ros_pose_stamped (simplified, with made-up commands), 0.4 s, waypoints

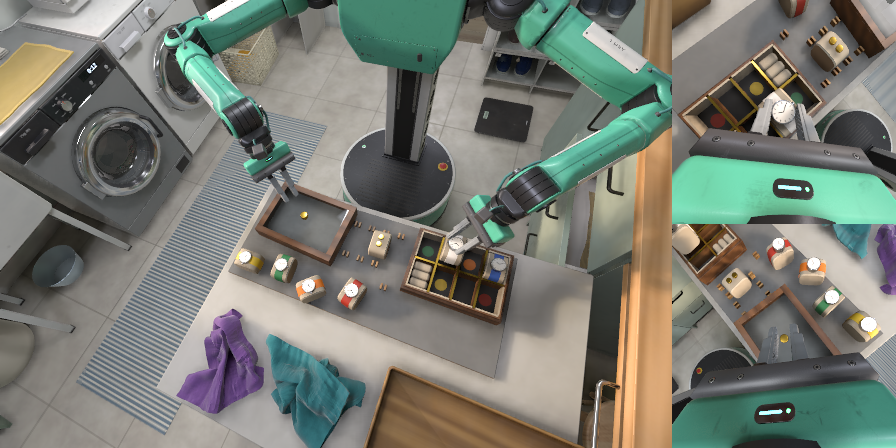R 628 -111 197, 32 51 -80, 85 -53 0, 18. L 585 311 131, 37 -43 -82, -76 -65 0, 34. Camera 945 240 884, -36 -27 -89, -39 91 -12
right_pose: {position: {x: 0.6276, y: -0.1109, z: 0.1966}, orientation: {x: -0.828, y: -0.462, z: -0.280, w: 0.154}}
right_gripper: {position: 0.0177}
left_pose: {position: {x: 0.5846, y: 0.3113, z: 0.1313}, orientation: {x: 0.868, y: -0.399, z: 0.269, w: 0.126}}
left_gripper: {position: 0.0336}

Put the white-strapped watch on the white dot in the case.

right_pose: {position: {x: 0.6274, y: -0.1110, z: 0.1968}, orientation: {x: -0.827, y: -0.461, z: -0.280, w: 0.155}}
left_pose: {position: {x: 0.5843, y: 0.3114, z: 0.1276}, orientation: {x: 0.867, y: -0.400, z: 0.270, w: 0.126}}
left_gripper: {position: 0.0276}
